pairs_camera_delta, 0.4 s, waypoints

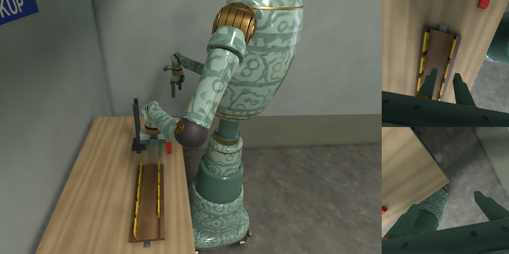R -90 -225 1402, -5 82 57, 28 -54 79, 110. L -158 116 960, -6 82 57, 99 -2 13, 33. Base. Camera 1574, 5 -82 -58

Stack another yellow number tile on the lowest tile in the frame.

L: position x=+14 y=+90 z=+20 rotation rx=-0.5 ry=+0.0 rz=+0.0 | base forward=+0 left=+0 turn_left=+0.0
